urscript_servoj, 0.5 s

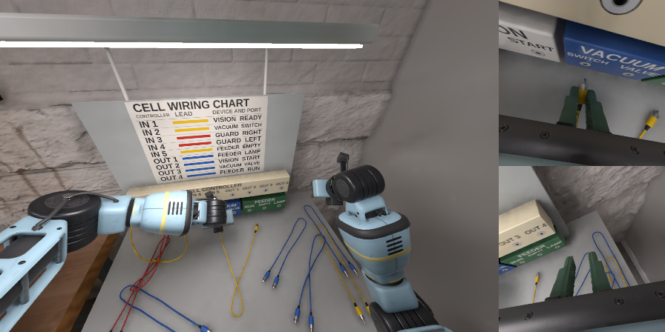R joints 37 13 -12 120 10 -105 18, 513 -238 249, 67 -1 -75, -1 -100 0, 21. L joints 85 24 -108 91 46 -67 95, 529 123 61, 48 9 -87, 20 -98 1, 13. Torso joints 519. Base. Head 0 34. Camera 98 0 641, 83 0 -57, 0 -100 0
servoj([0.6433, 0.2272, -0.2073, 2.0904, 0.1712, -1.8365, 0.3087]) # right
rq_move(206) # right
servoj([1.4834, 0.4179, -1.8860, 1.5882, 0.7986, -1.1654, 1.6642]) # left
rq_move(226) # left
set_torso([0.519])
set_base([0.000, 0.000, 0.0000])
set_head([-0.0003, 0.6003])

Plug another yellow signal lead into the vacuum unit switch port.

servoj([1.4809, 0.4159, -1.8819, 1.5569, 0.8044, -1.1464, 1.6395]) # left
rq_move(254) # left
set_base([0.000, 0.000, -0.0001])
